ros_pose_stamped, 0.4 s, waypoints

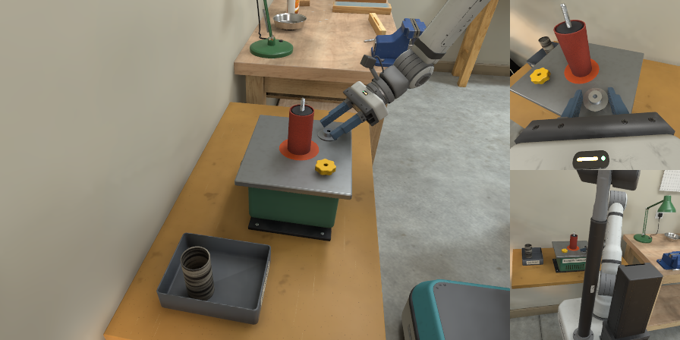R 631 -68 173, 76 35 -55, 42 -91 0, 47. Camera 680 694 632, 14 -77 -62, -99 -17 -1
pose: {position: {x: 0.6306, y: -0.0677, z: 0.1726}, orientation: {x: -0.860, y: -0.191, z: -0.462, w: 0.101}}
gripper: {position: 0.0474}

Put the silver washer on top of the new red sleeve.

pose: {position: {x: 0.6318, y: -0.0667, z: 0.1695}, orientation: {x: -0.860, y: -0.190, z: -0.462, w: 0.101}}
gripper: {position: 0.0169}
